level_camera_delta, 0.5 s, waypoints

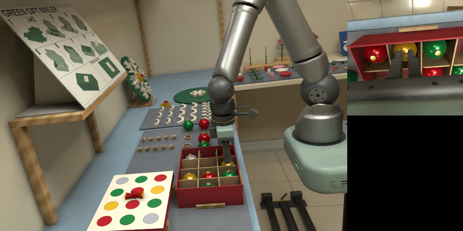R 100 476 834, 0 100 0, -9 0 -100, 9. Base. Camera 551, -5 35 94, 99 14 0

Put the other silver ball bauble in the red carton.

R500489501500500500512
